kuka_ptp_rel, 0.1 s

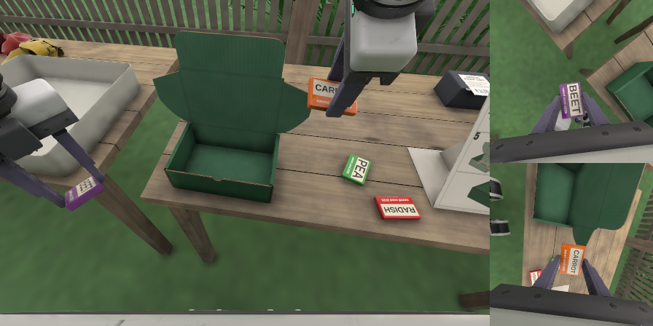R joints 129 35 -102 115 -81 89 -6, 452 -151 1050, 39 -13 -91, 91 -12 40, 54. L joints 133 69 -119 130 -72 90 105, 333 285 949, 1 1 -100, 75 -66 0, 54. Torso joints 300. Base. Head 0 53. Camera 145 0 1261, 61 0 -79, 0 -100 0

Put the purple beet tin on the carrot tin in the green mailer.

R: PTP_REL {A1 -1.82, A2 -4.43, A3 -0.40, A4 -3.56, A5 1.17, A6 -0.02, A7 0.86}
R: GRIP(44.2)
L: GRIP(43.9)
